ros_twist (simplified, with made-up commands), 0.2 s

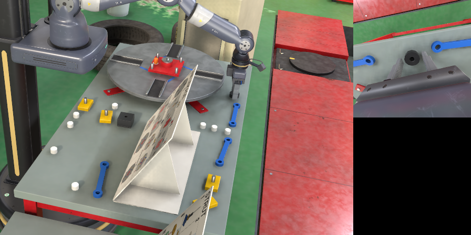R 709 90 24, 0 1 -100, 12 -99 -1, 53. Base. Camera 710 -1619 1011, -11 82 -56, 98 19 9

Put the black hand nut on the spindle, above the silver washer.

twist: {linear: {x: 0.000, y: 0.000, z: -0.020}, angular: {x: -0.01, y: 0.02, z: 0.00}}
gripper: {position: 0.053}
cmd_vel: {linear: {x: 0.000, y: 0.000}, angular: {z: 0.00}}
